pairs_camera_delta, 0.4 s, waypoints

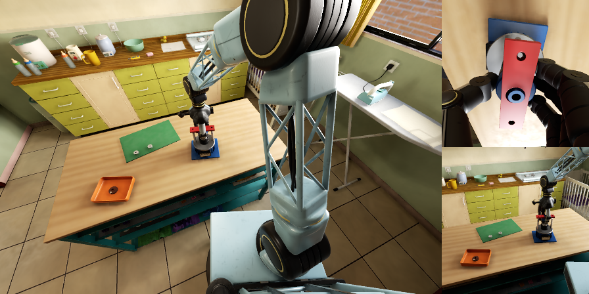R -100 -84 845, 0 61 80, -18 -78 60, 48, tips 0 -37 175, 30 17 178, 0 35 178, -30 17 178. Camera 784, 0 -61 -79

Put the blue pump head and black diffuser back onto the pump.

position x=+1 y=+1 z=+2 rotation rx=+0.1 ry=+0.0 rz=+0.0 grip=-15 thumb thumb_x=+0 thumb_y=+23 thumb_z=-7 index index_x=+0 index_y=-12 index_z=-5 middle middle_x=+0 middle_y=-12 middle_z=-3 ring ring_x=+0 ring_y=-13 ring_z=-5
